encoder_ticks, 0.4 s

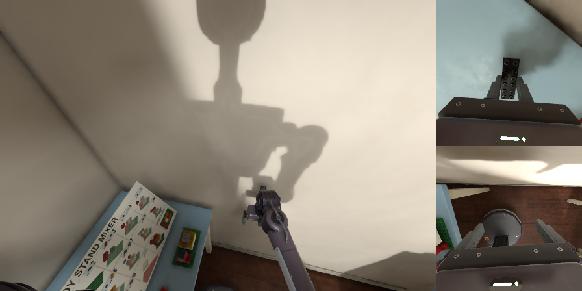R joints -4 1 -15 97 6 -94 9, 421 -138 148, 0 0 -100, 0 -100 0, 110. L joints -31 75 -83 62 25 12 24, -88 613 40, 0 1 -100, 94 34 1, 31. Torso joints 914. Base. Camera 134 13 872, 73 7 -68, 10 -99 0
2007,2063,1877,3156,2120,984,2148,110,1700,2904,1099,2759,2333,2182,2319,31,914,0,0,2048

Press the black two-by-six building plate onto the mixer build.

2006,2063,1877,3157,2120,983,2148,110,1702,3033,1080,3096,2341,1990,2078,19,914,0,0,2048
